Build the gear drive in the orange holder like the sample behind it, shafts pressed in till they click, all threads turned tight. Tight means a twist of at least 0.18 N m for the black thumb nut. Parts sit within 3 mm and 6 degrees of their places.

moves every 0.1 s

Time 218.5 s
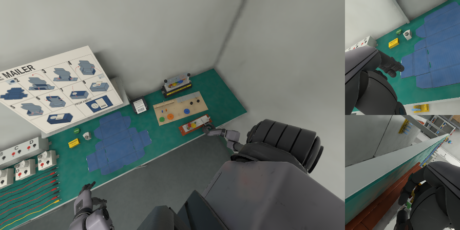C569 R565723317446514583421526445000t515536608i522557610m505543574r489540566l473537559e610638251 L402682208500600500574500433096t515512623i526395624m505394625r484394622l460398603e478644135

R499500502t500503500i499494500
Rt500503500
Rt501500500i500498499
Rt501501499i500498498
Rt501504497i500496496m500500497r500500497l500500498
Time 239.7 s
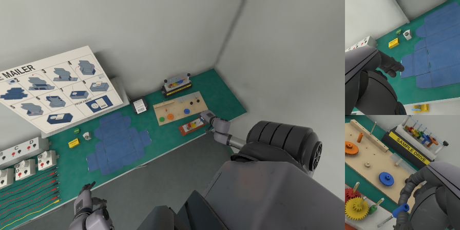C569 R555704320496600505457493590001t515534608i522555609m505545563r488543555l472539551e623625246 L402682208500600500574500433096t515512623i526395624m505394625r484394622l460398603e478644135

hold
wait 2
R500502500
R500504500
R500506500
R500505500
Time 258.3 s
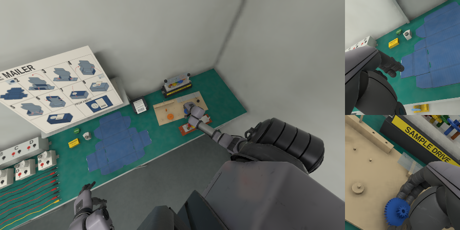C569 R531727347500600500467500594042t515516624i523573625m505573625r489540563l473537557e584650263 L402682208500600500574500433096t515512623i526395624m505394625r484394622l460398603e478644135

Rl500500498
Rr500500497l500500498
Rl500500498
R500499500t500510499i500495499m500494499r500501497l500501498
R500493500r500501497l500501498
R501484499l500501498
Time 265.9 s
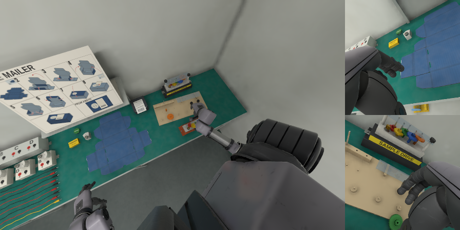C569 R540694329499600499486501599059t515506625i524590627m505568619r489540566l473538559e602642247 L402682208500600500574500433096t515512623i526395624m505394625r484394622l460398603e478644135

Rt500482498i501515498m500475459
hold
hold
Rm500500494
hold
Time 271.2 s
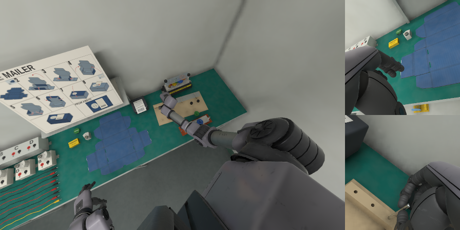C569 R482719365497600506458493590000t515535608i521553609m505544573r489540564l473538558e542648279 L402682208500600500574500433096t515512623i526395624m505394625r484394622l460398603e478644135

Rt500496500i500503500
Rt500493501i501509500
Rt500494500i501509500r500500501l500500501
Rt501497500m500500501
Rt501500500i500503500
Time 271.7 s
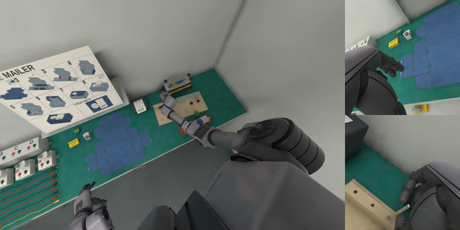C569 R482719365497600506458493590010t515528608i522562609m505544574r489540566l473538559e542648279 L402682208500600500574500433096t515512623i526395624m505394625r484394622l460398603e478644135

Rt500501500
hold
hold
R500490500
R503481499t500498500i500502500
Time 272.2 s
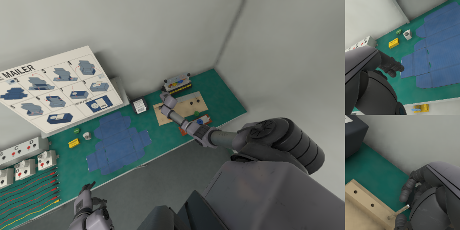C569 R482718365497600506458493590009t515529608i522563609m505544574r489540566l473538559e542649278 L402682208500600500574500433096t515512623i526395624m505394625r484394622l460398603e478644135

R514475492t500496500i500504500
R528475483499500500500
R541482475498500499500
R548488471
R550493468498499499500
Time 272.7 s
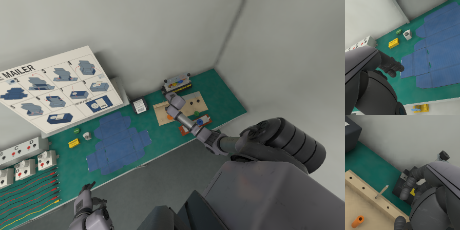C569 R497707356498600505458494590015t515526608i523567609m505544574r489540566l473538559e559653268 L402682208500600500574500433096t515512623i526395624m505394625r484394622l460398603e478644135

R550494468
R551494468498500499500
R551494469498500499500
R551494469498500499500
R550494469498500499500
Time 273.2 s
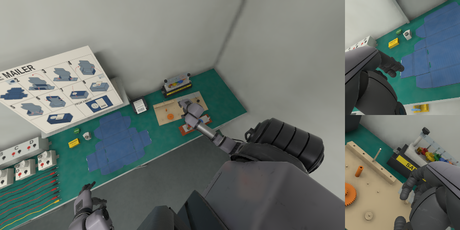C569 R521704341499600503457497590015t515526608i523567609m505544574r489540566l473538559e589649256 L402681208500600500574500433096t515512623i526395624m505394625r484394622l460398603e478644135

R549494469498500499500
R550495469498499499500
R550500470
R547506471499500500500
R537509476
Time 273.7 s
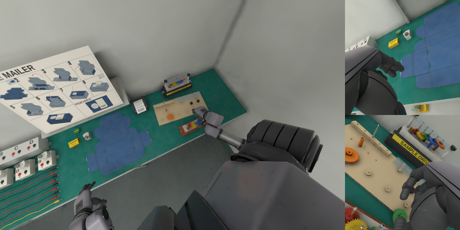C569 R546702325500600500456500590015t515526608i523567609m505544574r489540566l473538559e617632249 L402682208500600500574500433096t515512623i526395624m505394625r484394622l460398603e478644135

R524508484
R512504493
hold
R500501500
hold
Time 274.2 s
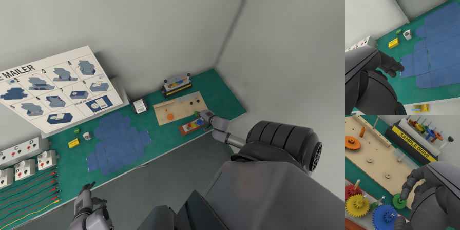C569 R555705320500600500457500590015t515526608i523567609m505544574r489540566l473538559e622626247 L402682208500600500574500433096t515512623i526395624m505394625r484394622l460398603e478644135

hold
hold
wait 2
R500505500
R500512500
R500518500
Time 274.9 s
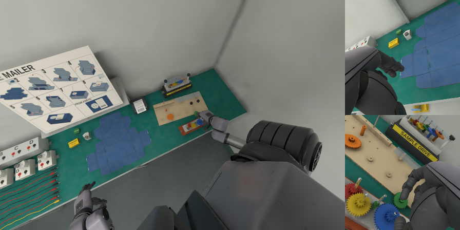C569 R555707319500600500457500590015t515526608i523567609m505544574r489540566l473538559e621628246 L402682208500600500574500433096t515512623i526395624m505394625r484394622l460398603e478644135

R500520500t500502500i500499500
R500518500t500505500i499495500
R500514500
R500508500i499495500
R500504500i499495500
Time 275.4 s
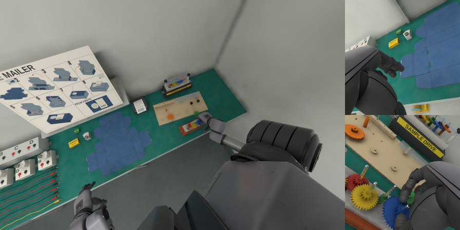C569 R555715319500600500457500590008t515530608i522562609m505544574r489540566l473538559e616632245 L402682208500600500574500433096t515512623i526395624m505394625r484394622l460398603e478644135

Rt500501500i499495500
Rt500502500i499495500
Rt500503500i499495500
Rt500504500i499495500
Rt500501499i500499499
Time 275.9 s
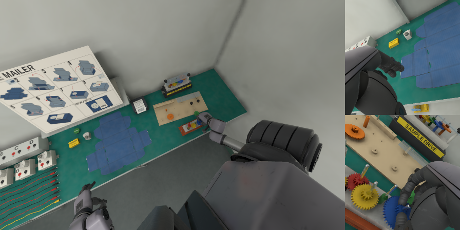C569 R555715319500600500457500590003t515532609i522556610m505544574r489540566l473538559e616632245 L402682208500600500574500433096t515512623i526395624m505394625r484394622l460398603e478644135

Rt501503498i500497497m500500498r500500499l500500499
Rt502506497i500495496m500500497r500500497l500500497
Rm500500497
Rt501507498i499493497m500500497r500500497
R500495500m500500497r500500497l500500498
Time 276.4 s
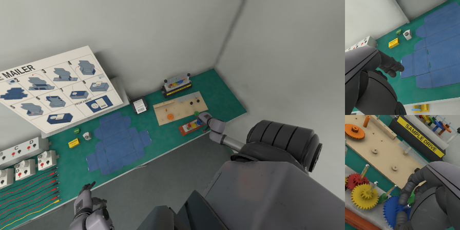C569 R555716319500600500457500590002t515533608i522556609m505544571r489540563l473538556e616632245 L402682208500600500574500433096t515512623i526395624m505394625r484394622l460398603e478644135

R500490500m500500497l500500498
R500486501m500500497r500500497l500500498
R500484501m500500497r500501497l500501498
R500483500
R499483501m500500497r500501498l500501498
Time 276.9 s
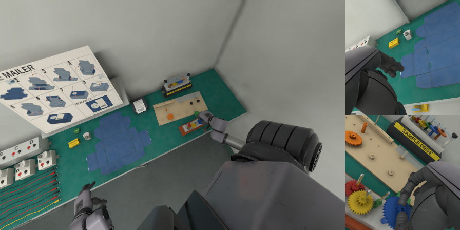C569 R555710320500600500457500590002t515533608i522555610m505544567r488541558l473539554e620628246 L402682208500600500574500433096t515512623i526395624m505394625r484394622l460398603e478644135

R493484507
R484485515
R472490525m500501498r500501499l500501499
R463498532
R457502536
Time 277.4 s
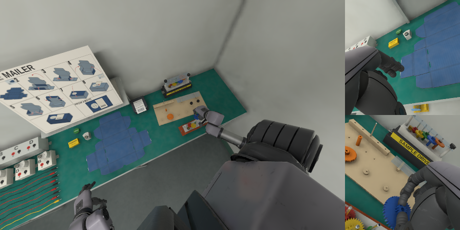C569 R545703328500600500457500590002t515533608i522555610m505545563r488542556l472540551e614635253 L402682208500600500574500433096t515512623i526395624m505394625r484394622l460398603e478644135

R457503537
R460504536
R461509535
R463519532
R468531527
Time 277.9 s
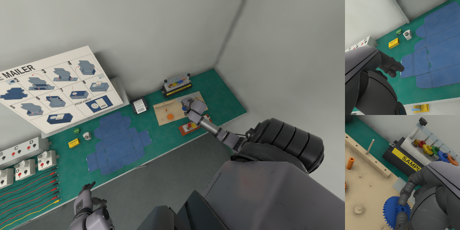C569 R524708347500600500457500590002t515533608i522555610m505545563r488542556l472540551e588649264 L402682208500600500574500433096t515512623i526395624m505394625r484394622l460398603e478644135

R475537521
R481538517
R488534511
R494527505
R499521501
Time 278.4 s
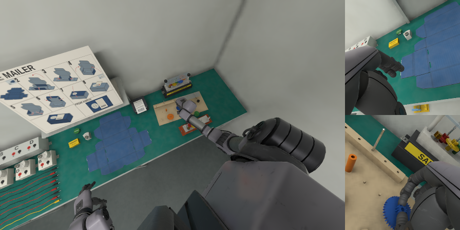C569 R515725354500600499457501590002t515533608i522555610m505545563r488542556l472540551e571652270 L402682208500600500574500433096t515512623i526395624m505394625r484394622l460398603e478644135

R500518500
R500510500
hold
R501500500
hold
hold
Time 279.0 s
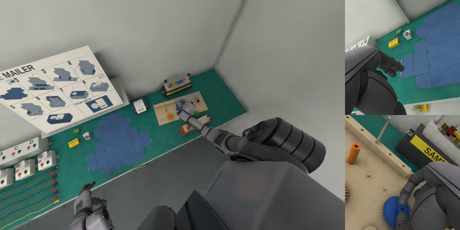C569 R515730354500600500457500590002t515533608i522555610m505545563r488542556l472540551e569652270 L402682208500600500574500433096t515512623i526395624m505394625r484394622l460398603e478644135

R500501500
R500502500
R500502500
hold
R500502500
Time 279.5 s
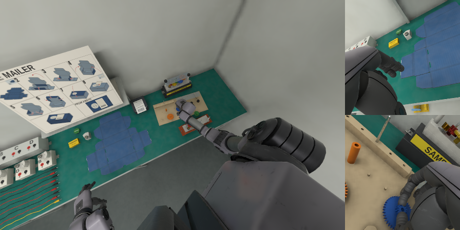C569 R515730355500600500457500590002t515533608i522555610m505545563r488542556l472540551e568652271 L402682208500600500574500433096t515512623i526395624m505394625r484394622l460398603e478644135

hold
R500500500
hold
hold
hold
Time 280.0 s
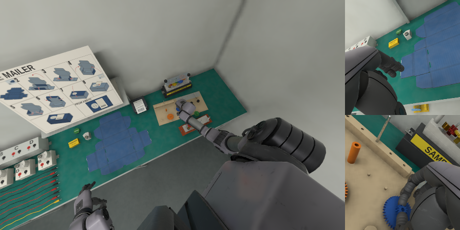C569 R515730355500600500457500590002t515533608i522555610m505545563r488542556l472540551e568652271 L402682208500600500574500433096t515512623i526395624m505394625r484394622l460398603e478644135

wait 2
Rt502506498r500501499
Rt501502499i500497498r500501500
Rt500499500i500501500r500499500
Rr500499501
Rt500499500i500501500
Rt500499500i500501500
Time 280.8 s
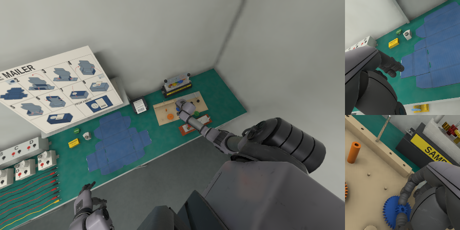C569 R515730355500600500457500590005t515531608i522557610m505545563r488542557l472540551e568652271 L402682208500600500574500433096t515512623i526395624m505394625r484394622l460398603e478644135

Rt500498500i500503500
Rt500494500i501508500m500499502r500500502l500499502
Rt500492501i501510500m500499506r500499505l500499504
Rt501495500r500498506l500499504
Rt501499500m500500506r500499505l500499505
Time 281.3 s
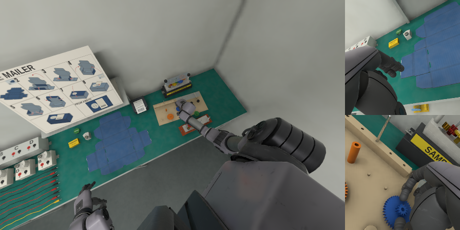C569 R515730355500600500457500590016t515524609i523566610m505544568r489541561l473539555e568652271 L402682208500600500574500433096t515512623i526395624m505394625r484394622l460398603e478644135

Rm500500506r500499504l500499504
Rt500501500r500500503l500499503
Rm500500503
hold
Rm500500501l500500501
hold
R500499500
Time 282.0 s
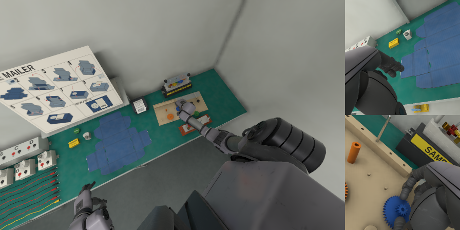C569 R515730355500600500457500590016t515525609i523568610m505544574r489540566l473538560e568652271 L402682208500600500574500433096t515512623i526395624m505394625r484394622l460398603e478644135

R500492500
R501483500
R504470499500499500500
R508461497500497500500
R511466496501487499500
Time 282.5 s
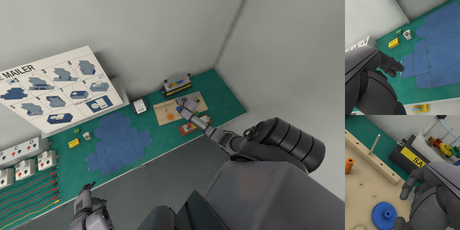C569 R517717354500600500454500589016t515525609i523568610m505544574r489540566l473538560e575651269 L402682208500600500574500433096t515512623i526395624m505394625r484394622l460398603e478644135

R512481495503476498500
R515491494504469498500
R518494493504467498500
R521494492504467498500
R521495492503467498500
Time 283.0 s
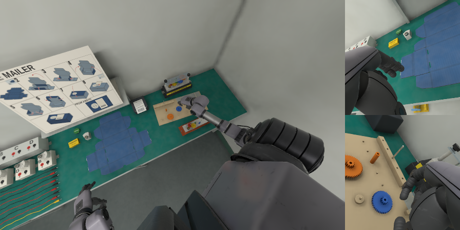C569 R526712350502600508414498552016t515525609i523568610m505544574r489540566l473538560e594645274 L402682208500600500574500433096t515512623i526395624m505394625r484394622l460398603e478644135

R521495492503467498500
R521495493503467498500
R522495493503467498500
R522495493503467498500
R522495493503467498500
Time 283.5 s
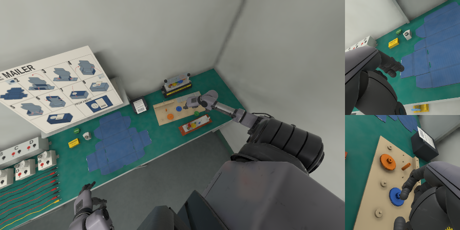C569 R536710347499599515400500495016t515525609i523568610m505544574r489540566l473538560e610632286 L402682208500600500574500433096t515512623i526395624m505394625r484394622l460398603e478644135

R522496492503467498500
R520497494503467498500
R517500495503468498500
R520512494502476498500
R526525491501487499500
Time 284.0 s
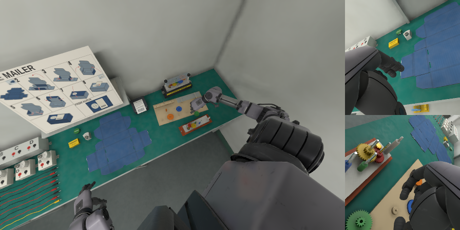C569 R545710344494598519414504449016t515525609i523568610m505544574r489540566l473538560e613624294 L402682208500600500574500433096t515512623i526395624m505394625r484394622l460398603e478644135

R524529491500495499500
R516525494
R507515499500500500500
hold
R501501500
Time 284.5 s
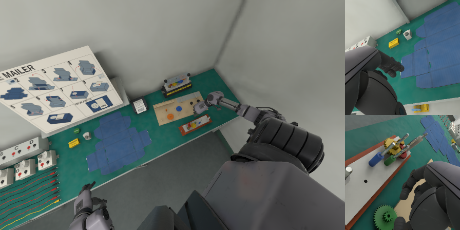C569 R552720341493598519416505446016t515525609i523568610m505544574r489540566l473538560e612627291 L402682208500600500574500433096t515512623i526395624m505394625r484394622l460398603e478644135

hold
hold
hold
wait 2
R500506501
R500513502
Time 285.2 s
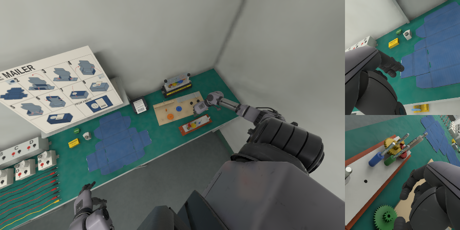C569 R552720341493598519416505446016t515525609i523568610m505544574r489540566l473538560e611628291 L402682208500600500574500433096t515512623i526395624m505394625r484394622l460398603e478644135

R499518503
R499520503t500502500i500498500
R499518503t500505500i499495500
R499514502i499495500
R499507501i499494500
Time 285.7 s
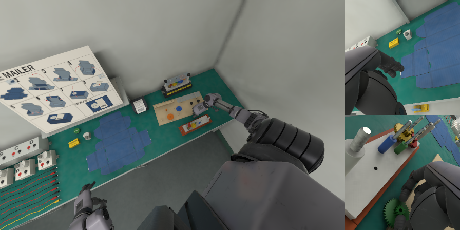C569 R552730342493598519416505446010t515529609i522563610m505544574r489540566l473538560e603634290 L402682208500600500574500433096t515512623i526395624m505394625r484394622l460398603e478644135

R500503501t500502500i499494500
Ri499494500
Rt500502500i500494500
Rt500503500i500494500
Rt500500499i500499499
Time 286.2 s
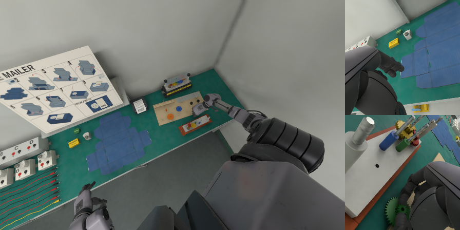C569 R552731343493598519416505446004t515531609i522555611m505544574r489540566l473538560e602635290 L402682208500600500574500433096t515512623i526395624m505394625r484394622l460398603e478644135

Rt501503498i500497497m500500499l500500499
Rt501506497i500495496m500500497r500500497l500500497
Rt501508497i500493496
Rm500500497r500500497
R500498500t501508498i499492496m500500497r500500497l500500498
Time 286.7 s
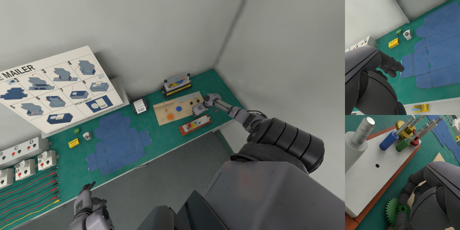C569 R552731343493598519416505446002t515532608i522555610m505544571r489540563l473538557e602635290 L402682208500600500574500433096t515512623i526395624m505394625r484394622l460398603e478644135

R500491500m500500497l500500498
R500480501m500500497r500500497l500500498
R501464501t501507497m500500497r500501497l500500498
R501452500500501500500
R500452497499506500500m500500497r500501498l500501498
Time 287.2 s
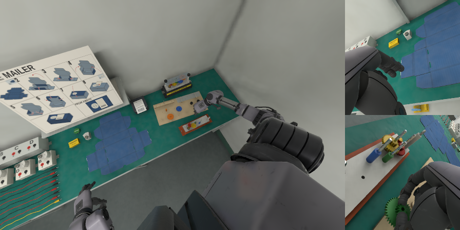C569 R552717343494598520416505447002t515532608i522555610m505544567r488541558l473538554e613626293 L402682208500600500574500433096t515512623i526395624m505394625r484394622l460398603e478644135

R498458494498513501500
R497473492497525502500m500500497r500501498l500501498
R498487492496535503500
R497495491495540504500
R497496490495541504500m500501499r500501500l500501499
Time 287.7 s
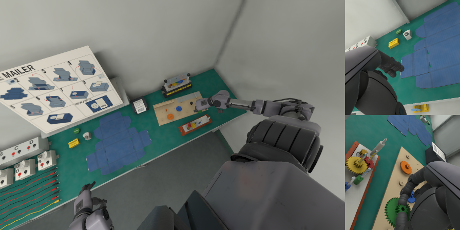C569 R551705340499599516402502483002t515532608i522555610m505544563r488542556l473539552e626610293 L402682208500600500574500433096t515512623i526395624m505394625r484394622l460398603e478644135

R497497491496541503500
R497498490496542503500
R497499490496541503500
R498499491496542503500
R498500491496542503500
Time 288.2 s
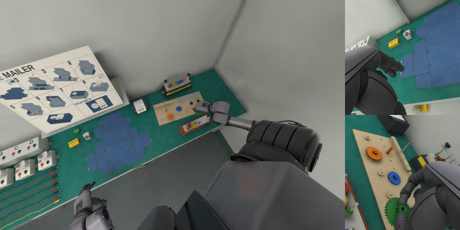C569 R550703334502600506418498557003t515532608i522555610m505545562r488543556l472540551e626621271 L402682208500600500574500433096t515512623i526395624m505394625r484394622l460398603e478644135

R498500490496541503500
R496501482497533502500
R494501474498524501500
R494502471498512500500
R495502476
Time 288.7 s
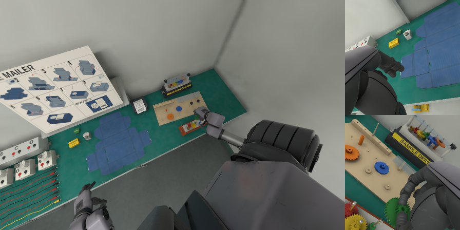C569 R548703323500600500457500590003t515532608i522555610m505545562r488543556l472540551e616632248 L402681208500600500574500433096t515512623i526395624m505394625r484394622l460398603e478644135

R498501487500500500500
hold
hold
hold
hold
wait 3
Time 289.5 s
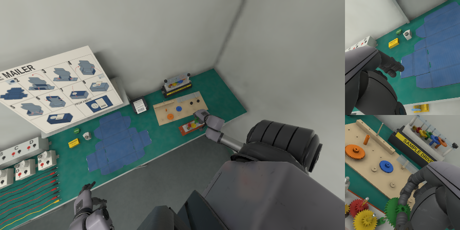C569 R547704320500600500457500590003t515532608i522555610m505545562r488543556l472540551e615633244 L402682208500600500574500433096t515512623i526395624m505394625r484394622l460398603e478644135

R499501500499500501500
R499504500497500502500
R500505501497500503500
R500506501
R500506500499500501500
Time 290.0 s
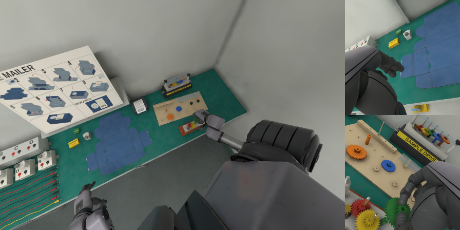C569 R547706320497600497457502590003t515532608i522555610m505545562r488543556l472540551e615633246 L402682208500600500574500433096t515512623i526395624m505394625r484394622l460398603e478644135

R499506499
R500504500
R501503500
R500502500
R500502500
